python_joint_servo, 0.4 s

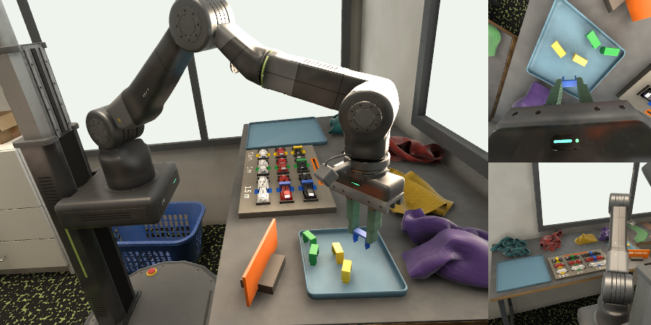R joints 27 64 42 0 74 116, 656 -371 65, 0 0 -100, -61 79 0, 28. Torso joints 422. Base. Camera 510 -841 433, -10 90 -41, 99 6 -11
arm.servo_j([0.464, 1.113, 0.737, 0.001, 1.288, 2.021])
arm.gripper.move(0.028)
torso.move(0.422)
base.move(0.000, 0.000, 0.000)

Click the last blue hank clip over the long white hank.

arm.servo_j([0.409, 0.938, 1.041, 0.000, 1.161, 1.858])
arm.gripper.move(0.000)
